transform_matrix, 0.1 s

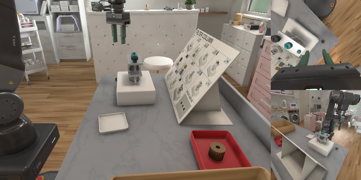R 449 324 230, 0 -1 -100, -74 67 -1, 45. Base. Camera 547 -520 413, -3 88 -47, 100 2 -2
matrix: -0.668 -0.744 0.001 0.449 -0.744 0.668 -0.009 0.324 0.006 -0.007 -1.000 0.230; gripper: 0.045
base: 0.000 0.000 0.000

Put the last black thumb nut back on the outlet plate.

matrix: -0.308 -0.951 -0.004 0.437 -0.951 0.308 -0.009 0.349 0.010 0.002 -1.000 0.220
